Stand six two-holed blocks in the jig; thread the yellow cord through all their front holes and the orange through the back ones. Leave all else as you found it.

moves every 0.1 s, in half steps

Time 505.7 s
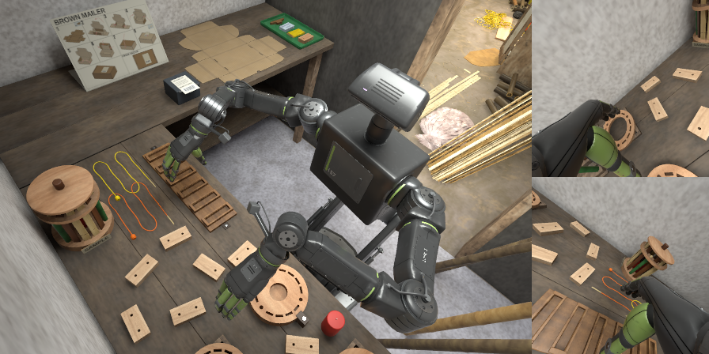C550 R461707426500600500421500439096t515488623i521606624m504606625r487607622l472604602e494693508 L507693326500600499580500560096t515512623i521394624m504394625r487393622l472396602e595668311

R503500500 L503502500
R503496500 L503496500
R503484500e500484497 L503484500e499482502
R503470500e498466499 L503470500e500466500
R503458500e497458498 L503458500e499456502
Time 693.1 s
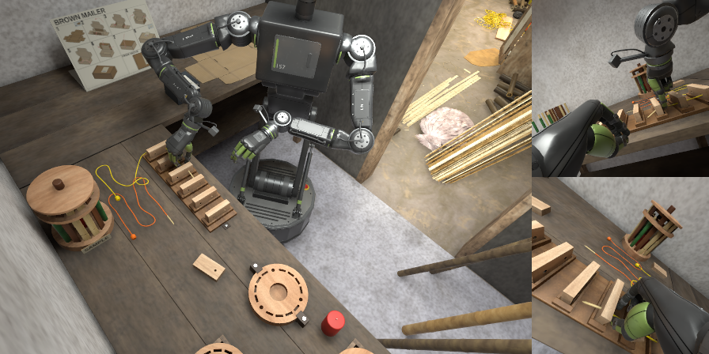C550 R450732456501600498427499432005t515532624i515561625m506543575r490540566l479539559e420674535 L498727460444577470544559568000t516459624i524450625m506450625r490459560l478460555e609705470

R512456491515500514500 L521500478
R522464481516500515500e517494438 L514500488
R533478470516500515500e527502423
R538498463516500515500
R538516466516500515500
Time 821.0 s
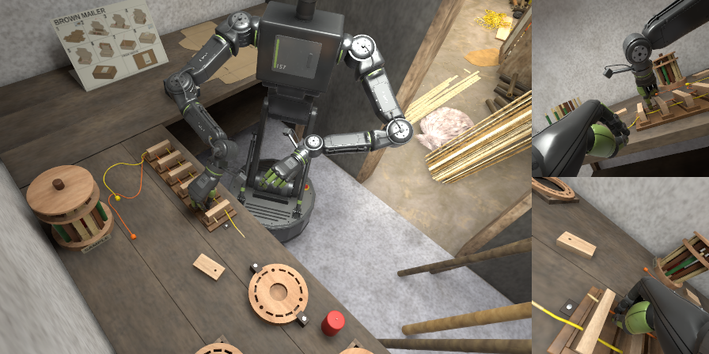C550 R476736410503600497427501432000t515538625i516552626m506543572r490541565l479539558e449679493 L524727431444577470544558568000t516459624i524450625m506450625r490459560l478460555e637690468

R511500488497500498500
R509502492497500498500
R506500495
hold
hold
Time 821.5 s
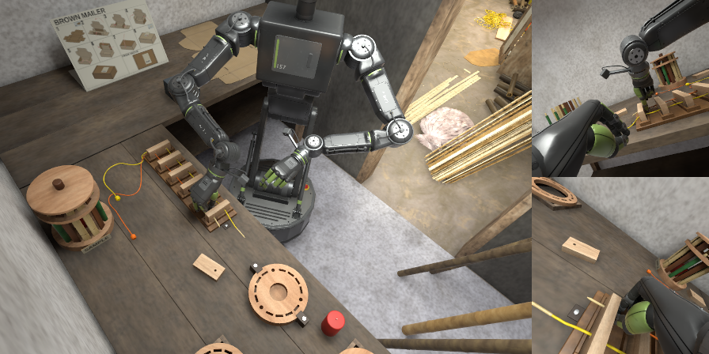C550 R478736408505600495427501432000t515538625i516552626m506543572r490541565l479539558e451679491 L524727431444577470544558568000t516459624i524450625m506450625r490459560l478460555e637690468

R500502503
hold
hold
L502502501
R500500503t500504499i500498499 L506502495
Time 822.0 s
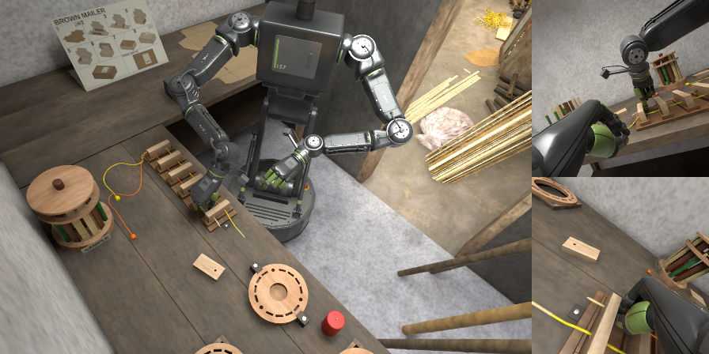C550 R478736408505600495427501431000t515538625i516552626m506543572r490541565l479539558e451679492 L524727431444577470544558568000t516459624i524450625m506450625r490459560l478460555e637690468

R500498503t501500499i500503500m500500501r500500501 L513502490
Rt500496499i499508500m500500502l500500501 L514500488
R499498502t500495499i498512500r500500501 L512500491
R500488503503500502500i499511499 L508500496
R500474503505500506500i499505500
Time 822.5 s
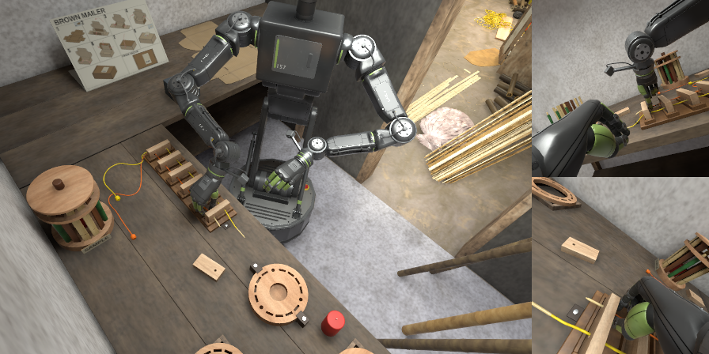C550 R478735408505600496427501432004t515533624i515561625m506543574r490540566l478539559e451678491 L527727429444577470544558568000t516459624i524450625m506450625r490459560l478460555e639688469

R504462498510500510500i500501500
R509456492515500514500i500499500e530462467
R520464480516500515500
R531478468516500515500
R536500465516500515500
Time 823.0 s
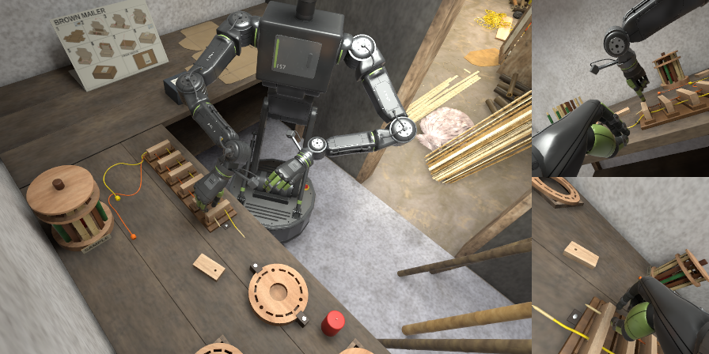C550 R482726404492599509427500432005t515532624i515562625m506543574r490540566l478539559e462671482 L527727429444577470544558568000t516459624i524450625m506450625r490459560l478460555e639688469

R535514466515500514500 L502502501
R524530478515500514500
R511540488512500511500
R504542498508500509500
R500538503507500508500
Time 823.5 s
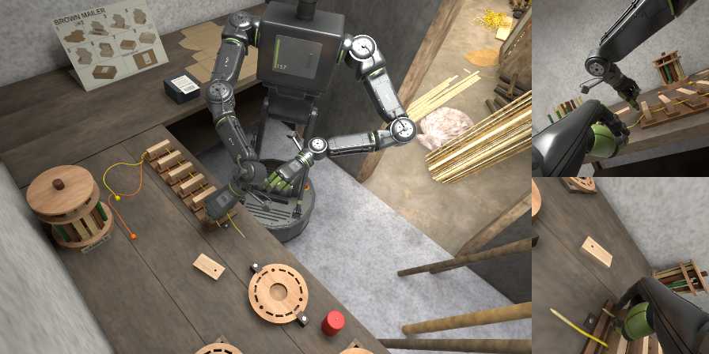C550 R487733399481596521427501432005t515532624i515562625m506543574r490540566l478539559e484672476 L527727429444577470544558568000t516459624i524450625m506450625r490459560l478460555e639688469

R498530503504500505500
R498522503
hold
R498506503
hold
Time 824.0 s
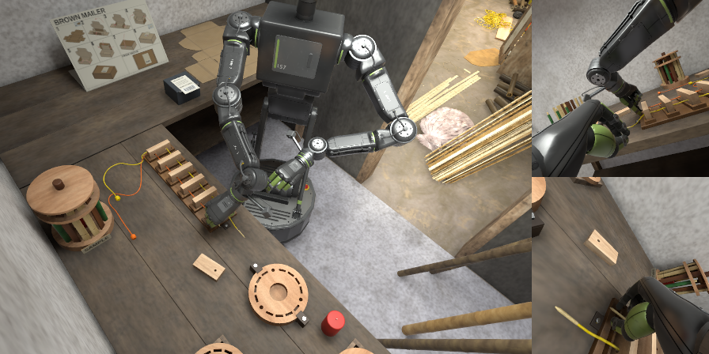C550 R487738399479595523427500432005t515532624i515562625m506543574r490540566l478539559e489675476 L527727429444577470544558568000t516459624i524450625m506450625r490459560l478460555e639688469

hold
hold
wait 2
R496498505
hold
R498500503
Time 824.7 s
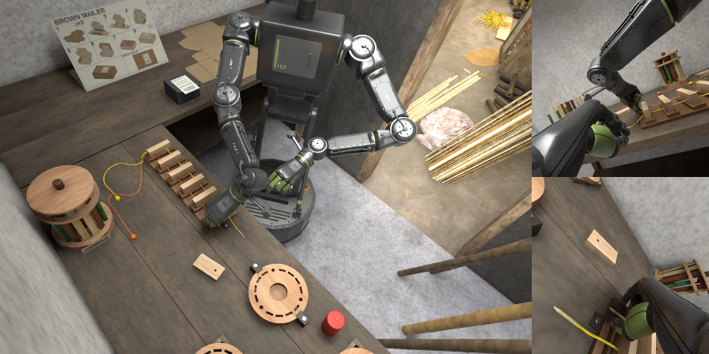C550 R487738399479595523427500432005t515532624i515562625m506543574r490540566l478539559e488675476 L527727429444577470544558568000t516459624i524450625m506450625r490459560l478460555e639688469

hold
hold
Rt500505500i500495500
hold
R498502503i500495500
Rt500504500i501495500
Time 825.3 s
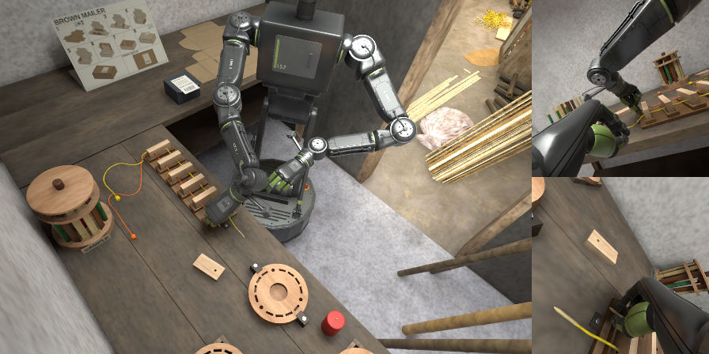C550 R487738399479595523427500432000t515536624i516557626m506543574r490540566l478539559e488675476 L527727429444577470544558568000t516459624i524450625m506450625r490459560l478460555e639688469

Rt500504500i501495500
Rt500504500i501495500
Rt500501499i500498499
Rm500500499r500500499l501500499
Ri500499499
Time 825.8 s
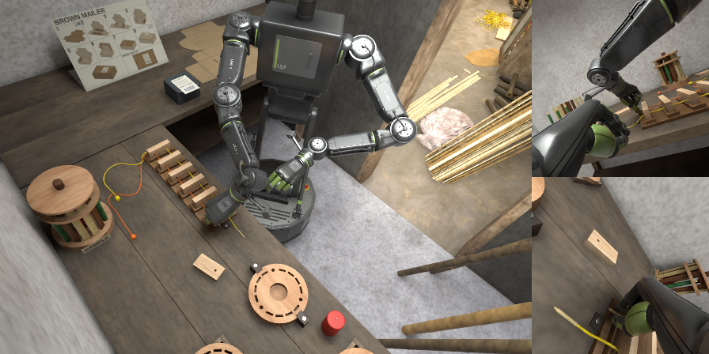C550 R487738399479595523427500432000t515536625i516552626m506543574r490540565l479539559e488675476 L527727429444577470544558568000t516459624i524450625m506450625r490459560l478460555e639688469

hold
R499500502498500499500i500502500m500500499
R499498502494500495500
R499496502487500490500
R500496500484500485500
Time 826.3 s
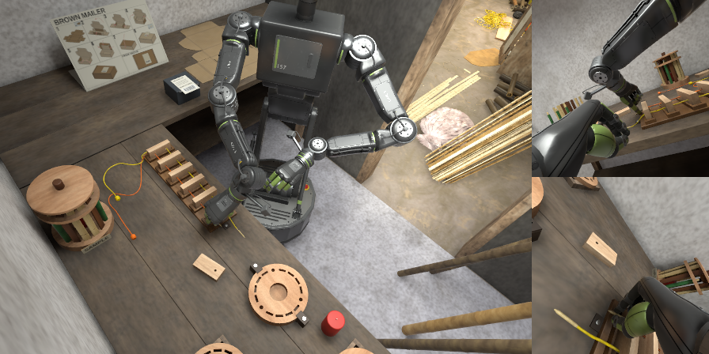C550 R487738398482597519427500432000t514536624i517552626m506543573r490540565l479539558e483675477 L527727429444577470544558568000t516459624i524450625m506450625r490459560l478460555e639688469

R500496500482500481500
R499496502477500480500
R499498502479500482500e446500515 L499502502
R501498498485500486500
R508498493492500491500
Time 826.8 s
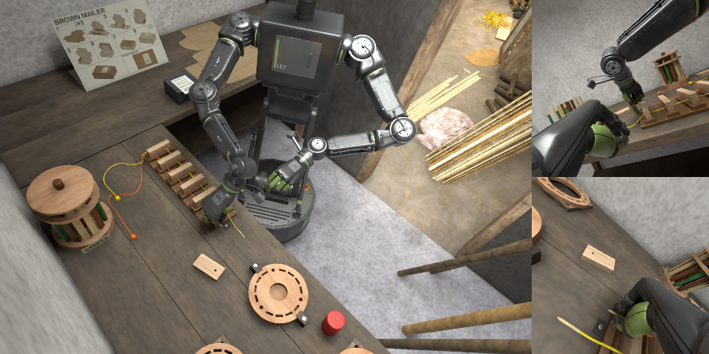C550 R488737397498600501427500432000t515536624i517552626m506543573r490540565l479539558e469676480 L527727429444577470544558568000t516459624i524450625m506450625r490459560l478460555e639688469

R515500486496500495500
R519502482
R522500481498500499500
R522502481
R520502480
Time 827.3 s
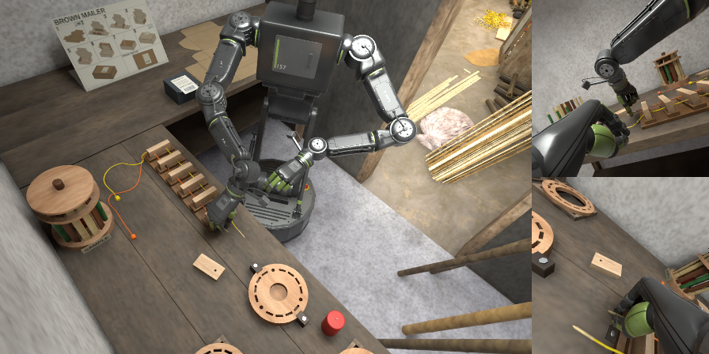C550 R493737392501600500427501432000t514536624i517552626m506543573r490540565l479539558e477676478 L527727429444577470544558568000t516459624i524450625m506450625r490459560l478460555e639688469

R519504482
R519506482497500500500
R518510483
R515516484498500499500
R514520485497500498500
